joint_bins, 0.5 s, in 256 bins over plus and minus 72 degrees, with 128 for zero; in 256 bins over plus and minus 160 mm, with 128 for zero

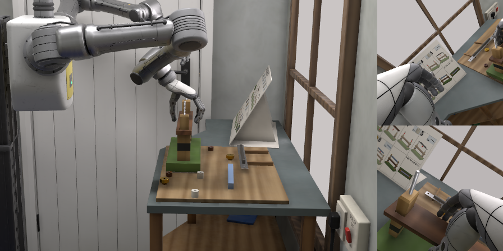R joints 96 31 -103 129 47 -83 139, 518 50 153, 1 11 -99, 99 -16 -1, 61, tips 12 12 134, 25 90 135, 7 89 136, -11 89 132. L joints 59 109 -56 132 93 -45 21, 520 401 304, 1 0 -100, -91 42 -1, 59, tips 13 -13 134, 25 -89 136, 6 -89 135, -11 -89 131. Torso joints 718. Camera 232 -1849 609, 15 96 -25, 99 -15 1

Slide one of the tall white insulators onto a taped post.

131 131 132 130 133 127 126 152 128 129 128 128 127 128 128 128 128 128 128 128 129 122 130 133 121 124 137 108 129 123 128 128 134 128 128 134 128 128 134 128 128
